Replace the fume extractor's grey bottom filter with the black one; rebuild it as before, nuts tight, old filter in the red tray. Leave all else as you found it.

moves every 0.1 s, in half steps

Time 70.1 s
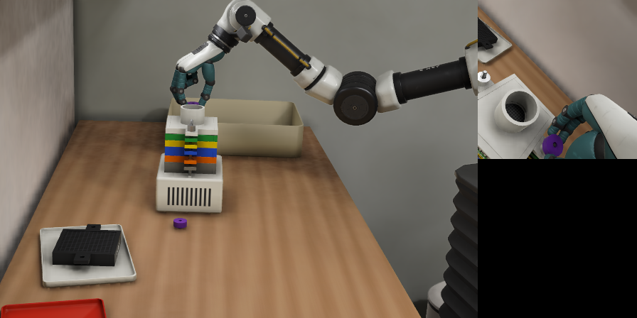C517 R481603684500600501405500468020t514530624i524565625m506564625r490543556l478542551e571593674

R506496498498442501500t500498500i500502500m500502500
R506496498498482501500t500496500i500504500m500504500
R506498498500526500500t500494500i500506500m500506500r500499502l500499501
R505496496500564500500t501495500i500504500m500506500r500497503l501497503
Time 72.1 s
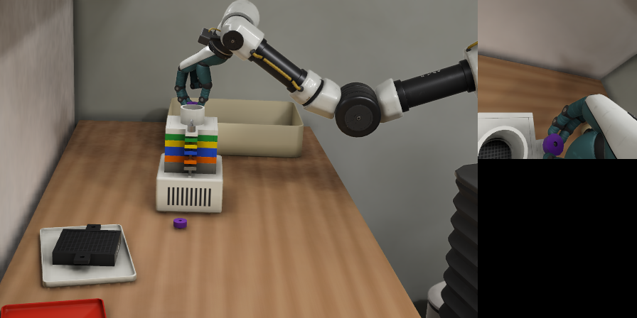C517 R481603683500600500412500547019t516531624i524565626m506564624r490540562l479539556e569596660

R504494499501380502500r500500497
R504494499500380500500i498487496r500500497l500500498
R504494499500388500500t501512496i499492497m500494498r500500499l500500499
R504494499498404501500t500503499i500498499m500499499r500500501l500500501
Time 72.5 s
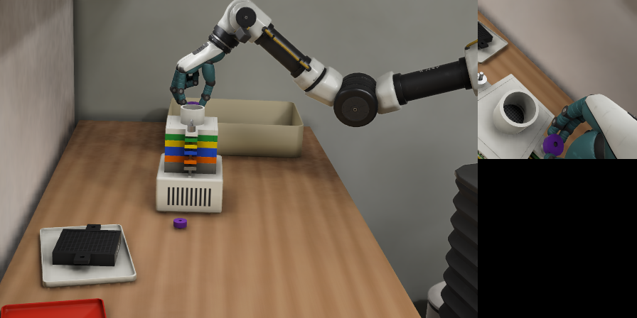C517 R481603684500600501404500471019t515530624i524565625m506564625r491540560l479540554e571594674

R504494499498432501500t500498500i500502500m500501500
R506494498498472501500t501497500i500504500m500504500
R505494496500512500500t501495500i500506500m500505500r500500501
R503496497500554500500t500495500m500506500r500500502l500500502
